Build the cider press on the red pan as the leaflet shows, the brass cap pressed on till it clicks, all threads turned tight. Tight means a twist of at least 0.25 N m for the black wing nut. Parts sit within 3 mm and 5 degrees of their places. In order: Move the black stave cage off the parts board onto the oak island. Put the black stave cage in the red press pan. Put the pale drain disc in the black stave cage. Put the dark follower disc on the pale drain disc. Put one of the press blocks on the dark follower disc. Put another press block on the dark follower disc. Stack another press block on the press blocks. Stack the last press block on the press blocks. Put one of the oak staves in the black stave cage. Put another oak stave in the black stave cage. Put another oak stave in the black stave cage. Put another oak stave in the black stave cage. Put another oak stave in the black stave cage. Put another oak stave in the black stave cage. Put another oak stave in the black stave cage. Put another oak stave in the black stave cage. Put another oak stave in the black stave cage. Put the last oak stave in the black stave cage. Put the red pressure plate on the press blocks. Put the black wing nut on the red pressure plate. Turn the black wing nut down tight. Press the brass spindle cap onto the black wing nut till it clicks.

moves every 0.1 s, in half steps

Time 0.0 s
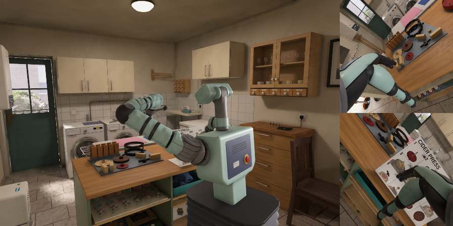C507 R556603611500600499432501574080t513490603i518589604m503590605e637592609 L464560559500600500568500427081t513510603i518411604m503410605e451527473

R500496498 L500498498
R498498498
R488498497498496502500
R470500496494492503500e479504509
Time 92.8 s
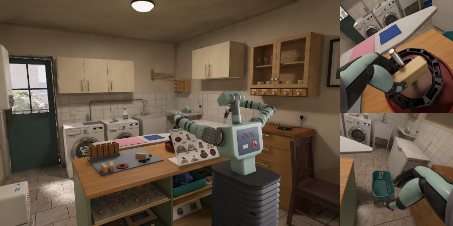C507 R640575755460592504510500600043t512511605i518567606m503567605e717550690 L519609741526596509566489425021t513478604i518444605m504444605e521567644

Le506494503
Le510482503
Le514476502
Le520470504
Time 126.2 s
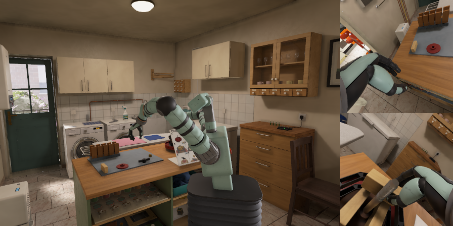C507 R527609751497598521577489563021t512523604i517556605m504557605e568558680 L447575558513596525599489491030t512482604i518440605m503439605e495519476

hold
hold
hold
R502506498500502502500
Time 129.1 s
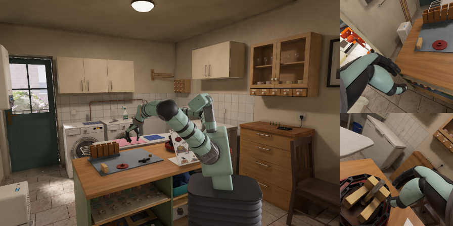C507 R520593740497598518563488577029t512518604i518560605m504561605e573556679 L445575546513596525599489491030t512482604i518440605m503439605e496523466

R460510431495464491500
R460512431495464491500
R460512433495464491500
R460512435495464493500
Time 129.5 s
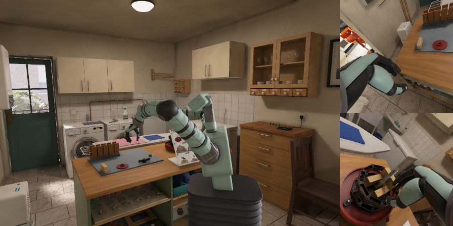C507 R511596726499599515538486591029t512518604i518560605m504561605e576556679 L445575546513596525599489491030t512482604i518440605m503439605e496523466

R460512435495464493500
R460512433495464491500
R460512433493464491500
R460512433493464491500
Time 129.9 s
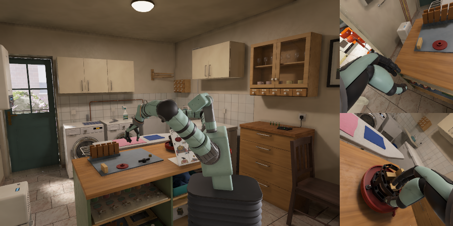C507 R502600711502599512511488599029t512518604i518560605m504561605e574556679 L445575546513596525599489491030t512482604i518440605m503439605e496522466

R460510433495464493500e480488498
R460510435495462493500
R460510435495464493500
R460512433495464491500
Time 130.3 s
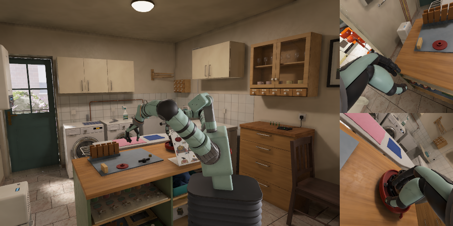C507 R493603697506599510482492598029t512518604i518560605m504561605e570554678 L445575546513596525599489491030t512482604i518440605m503439605e496522466

R460510435495464491500
R460510435495464493500
R460510435495464493500
R462510435497464494500
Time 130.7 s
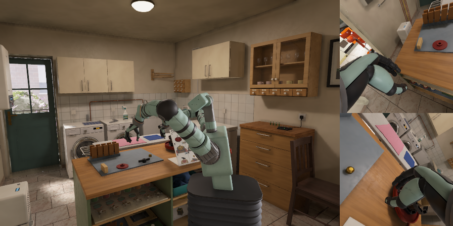C507 R483606683510599509455497589029t512518604i518560605m504561605e563552678 L445575546513596525599489491030t512482604i518440605m503439605e496522466

R462510435497464494500e461488491
R460510435495464493500e457486489
R460510433495464493500
R460512433497464494500
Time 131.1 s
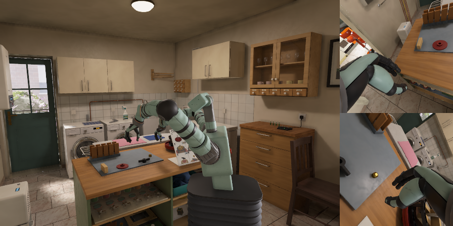C507 R474609668513599509432502574029t512518604i518560605m504561605e554550676 L445575546513596525599489491030t512482604i518440605m503439605e497522466

R460512435499464494500
R462510435503464494500
R462510433504464497500
R462510433504462499500
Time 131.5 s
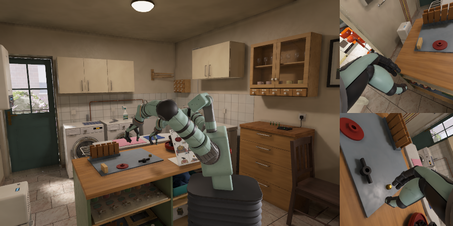C507 R465612654514598516415504552029t512518604i518560605m504561605e543549672 L444575546513596525599489491030t512482604i518440605m503439605e497522466

R460510433506462499500
R462512433508464499500
R462512433508466499500e445502471
R462512435508464499500e449504471
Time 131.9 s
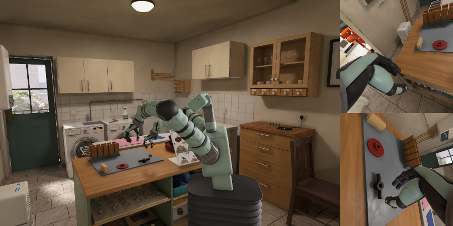C507 R456616640510596526404503527029t512518604i518560605m504561605e532550667 L444575546513596525599489491030t512482604i518440605m503439605e497522466

R462510435508464499500e451508472
R464512435508464499500
R464512435508464499500
R464510435506464499500
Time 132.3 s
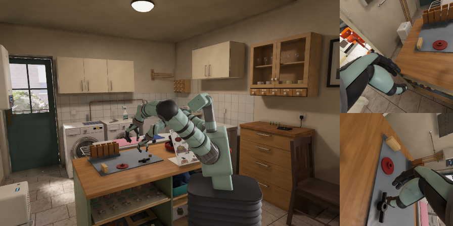C507 R447619625504594534400504499029t512518604i518560605m504561605e522552661 L444575546513596525599489491030t512482604i518440605m503439605e497522466

R464512435506464499500
R462512435508464499500
R462512435508464499500
R464510435508464499500
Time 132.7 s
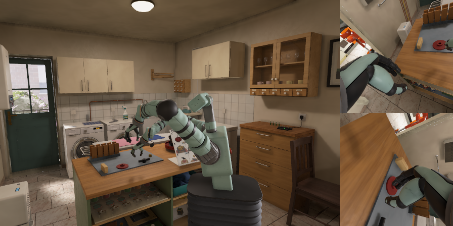C507 R438622611496592540404507472029t512518604i518560605m504561605e512556653 L444575546513596525599489491030t512482604i518440605m503439605e497522466

R464510437508464501500
R464512437508464501500
R464512437508464499500e465522455
R464510437508464499500e467524454
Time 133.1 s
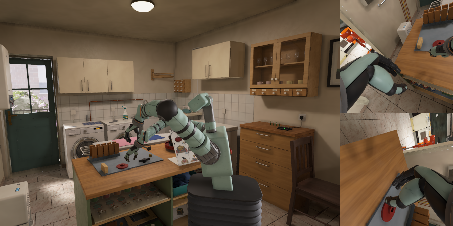C507 R429625596485589543416512448029t512518604i518560605m504561605e504560643 L444575545513596525599489491030t512482604i518440605m503439605e497522466

R461510439508462499500e469530454
R463510439508464499500e470532450
R463512439508464499500e472532446
R463512439506464501500 L502496500
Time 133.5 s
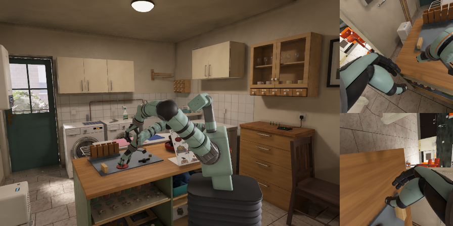C507 R420628582475587543434517427029t512518604i518560605m504561605e497566632 L444575545513596525599489491030t512482604i518440605m503439605e497522466

R465510441506466501500
R471508454506472501500
R480506467504480500500
R492500483502488500500
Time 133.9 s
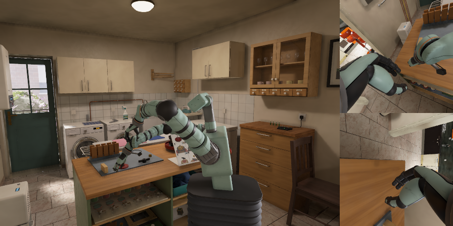C507 R413631572468585541449521417029t512518604i518560605m504561605e494573621 L444575545513596525599489491030t512482604i518440605m503439605e497522466

hold
hold
hold
R502498502
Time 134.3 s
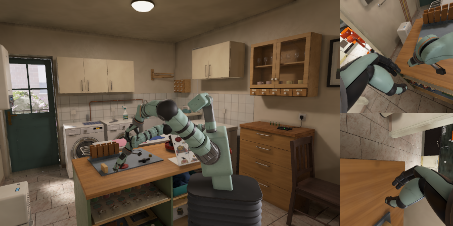C507 R413631572467585541450521416029t512518604i518560605m504561605e494573621 L444575545513596525599489491030t512482604i518440605m503439605e497522466

hold
hold
L503496504
hold
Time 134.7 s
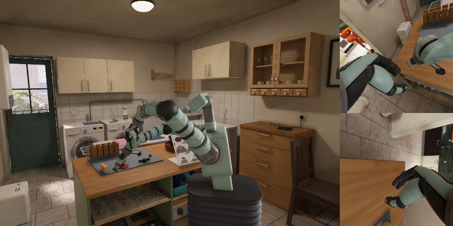C507 R413631572467585541450521416029t512518604i518560605m504561605e493573621 L444575546513596525599489491030t512482604i518440605m503439605e497522466

hold
hold
B502503497
B507510489
B514519478
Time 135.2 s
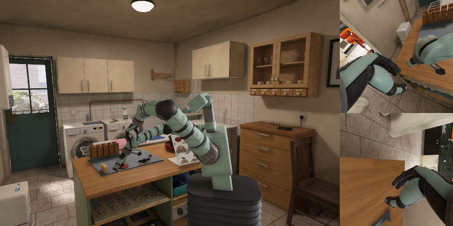C507 R413630574467585541448520417029t512518604i518560605m504561605e493574620 L444574547513596525599489490030t512482604i518440605m503439605e494522466

B522528468
B528536458
B533542450
B537547445
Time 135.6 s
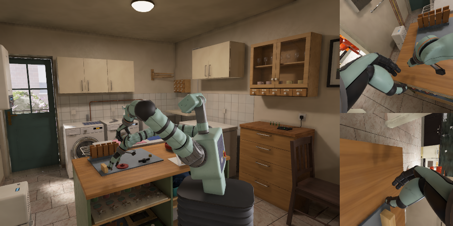C507 R401631582473585545438521424029t512518604i518560605m504561605e487574618 L428575551517596523597489477030t512482604i518440605m503439605e469522465

B539548443
B539548443
B538547445
B534543449
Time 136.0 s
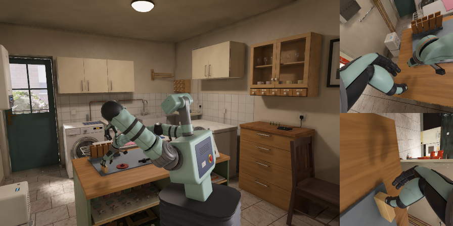C507 R387631595481585549426521436029t512518604i518560605m504561605e479574616 L409575560520596520591489461030t512482604i518440605m503439605e434522468

B529537457
B523529466
B515520476
B507510488
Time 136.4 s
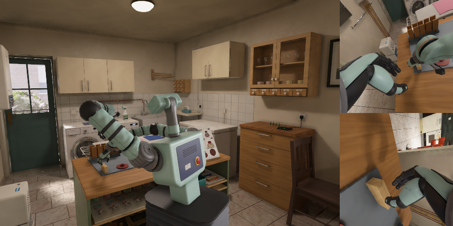C507 R380631605487585551420521444029t512518604i518560605m504561605e474573616 L397575567523596517586488451030t512482604i518440605m503439605e413522474

hold
hold
hold
hold
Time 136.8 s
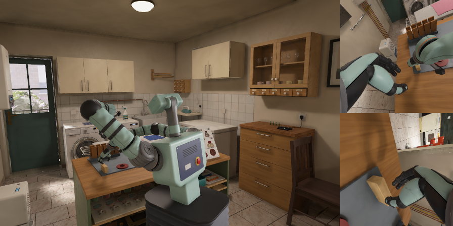C507 R381630605487585551419520445029t512518604i518560605m504561605e474573616 L399575568522596517586489451030t512482604i518440605m503439605e412522474

hold
hold
hold
hold
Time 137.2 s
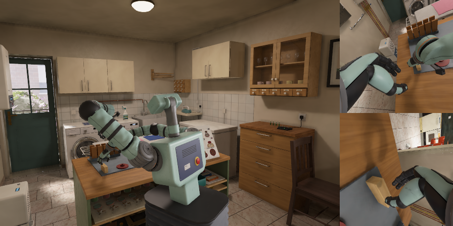C507 R380631605487585551419521445029t512518604i518560605m504561605e474573616 L397575568523596517586489451030t512482604i518440605m503439605e412522474

R506518501t501497500i500503500m500503500
R504542500
R502544502
R504534500
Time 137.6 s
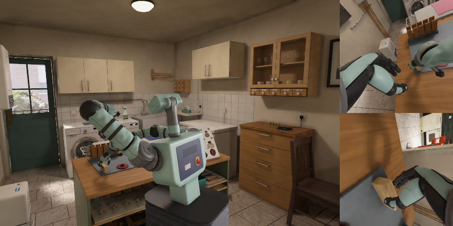C507 R381638605487585551419521445034t513516604i518563605m504563605e473578615 L398575568522596517586489451030t512482604i518440605m503439605e412522474

R504516499t500499500
R504502499
hold
hold
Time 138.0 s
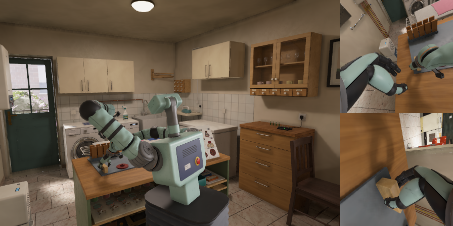C507 R381641605487585551419521445035t513515604i518563605m504564605e473579615 L398575568522596517586489451030t512482604i518440605m503439605e412522474

L502498500
hold
R506496501
R508496503
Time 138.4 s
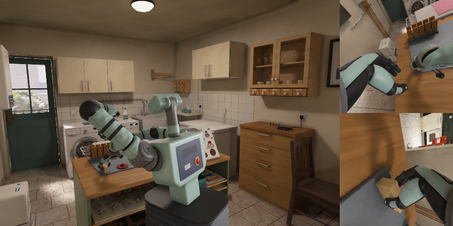C507 R381641606487585551419521445035t513515604i518563605m504564605e473579615 L398575568523596517586489451030t512482604i518440605m503439605e412522474

hold
hold
Rt500502500i500499500m500498500
Rt500507500i500493500m500492500
Rt500509500i500491500m500491500
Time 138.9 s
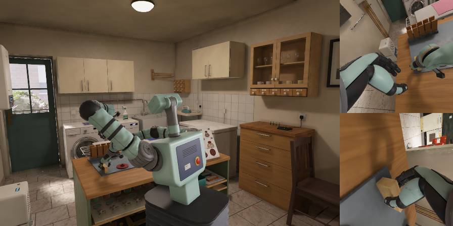C507 R381641606487585551419521445028t513519604i518560605m504559606e473579616 L398575568522596517586489451030t512482604i518440605m503439605e412522474

Rt500505499i500497499m500499499
Rt500510498i500495499m500498499
Rt501515496i500491498m500496498
Rm500494498
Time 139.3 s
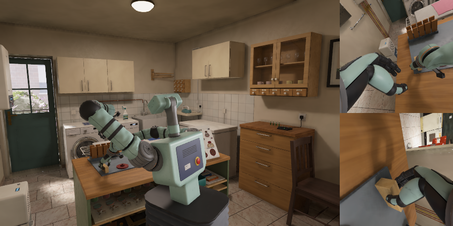C507 R381641606487585551419521445022t513523604i518558605m504558605e473579616 L398575568522596517586489451030t512482604i518440605m503439605e412522474

R504476499t501514496i499489497m500493498
R504450500
R518434514502502502500
R538432531502504502500t501515496
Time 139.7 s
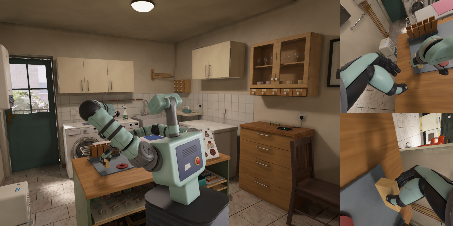C507 R384630608486584552419520446021t513523604i517557605m503557605e475574618 L398575568523596517586489451030t512482604i518440605m503439605e412522474

R559444548500504500500e550456551
R573460562500506500500e565462559
R578466568500506500500e569470557
R578470568500506500500
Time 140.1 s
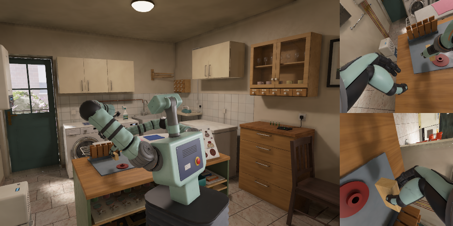C507 R399622621488584553416520449021t513523604i517557605m503557605e489565631 L398575568523596517586489451030t512482604i518440605m503439605e412522474

R578470566500506500500
R578470566500506500500
R578472568500508500500
R578472568500508500500
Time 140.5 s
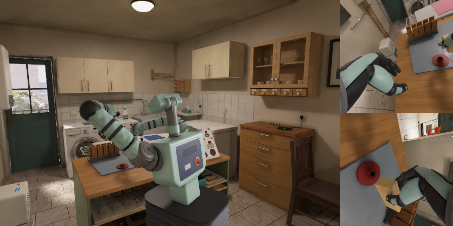C507 R416616636489584553414519453021t513523604i517557605m503557605e507561640 L398575568523596517586489451030t512482604i518440605m503439605e412522474

R578470566500506500500
R576470566500506500500
R576470568500506500500e575484509
R578472566500508500500e578486506
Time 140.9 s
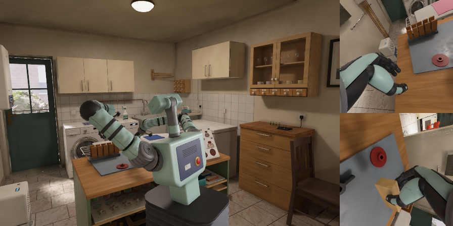C507 R432610651491584554412518457021t513523604i517557605m503557605e526558645 L398575568522596517586489451030t512482604i518440605m503439605e412523474

R578470566500508500500
R576470566500506500500
R576470566502506500500
R576470566502506500500
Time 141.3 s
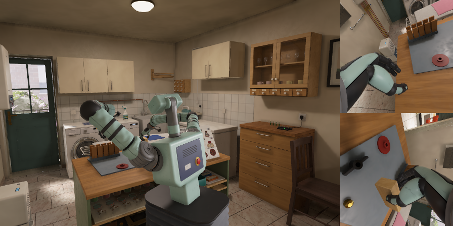C507 R449604666493584554410517461021t513523604i517557605m503557605e543557645 L398575568522596517586489451030t512482604i518440605m503439605e412522474

R574470566500506500500
R574470566500508500500
R577472564502508500500
R575470564502506500500
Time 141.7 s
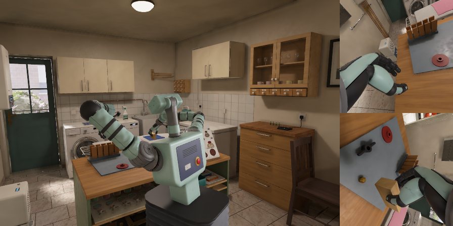C507 R466599682495583555408517466021t513523604i517557605m503557605e556558642 L398575568522596517586489451030t512482604i518440605m503439605e412522474

R575468564502506500500
R575470564502506502500
R575470564502506502500
R575470564500508500500
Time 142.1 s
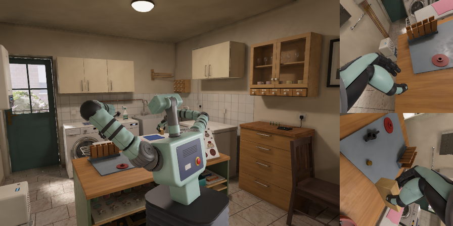C507 R483593697496583555406515470021t513523604i517557605m503557605e564558639 L398575568522596517586489451030t512482604i518440605m503439605e412523474

R575470564500508500500e509494495
R571470561502506500500
R561474548502504500500
R546482536502504500500
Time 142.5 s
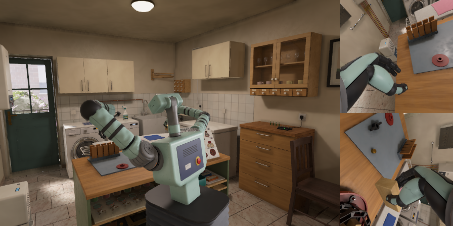C507 R497588709497583555405515473021t513523604i517557605m503557605e566557638 L398575568522596517586489451030t512482604i518440605m503439605e412522474

R526486519
R507492505
hold
hold
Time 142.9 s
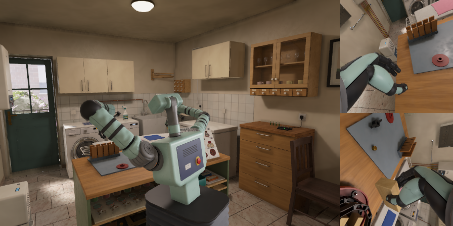C507 R499587711498583556405515474021t513523604i517557605m503557605e566557638 L398575568522596517586489451030t512482604i518440605m503439605e412522474

Rm500495499
hold
R501494494
R499494494
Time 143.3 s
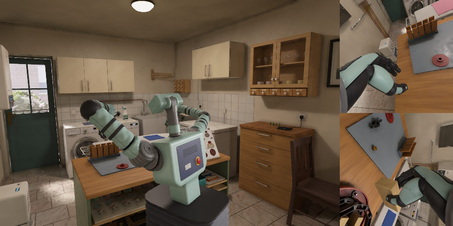C507 R499587711498583556405515474021t513523604i517557605m503557605e566557638 L398575568522596517586489451030t512482604i518440605m503439605e412522474

hold
hold
hold
B499499501
B496495504
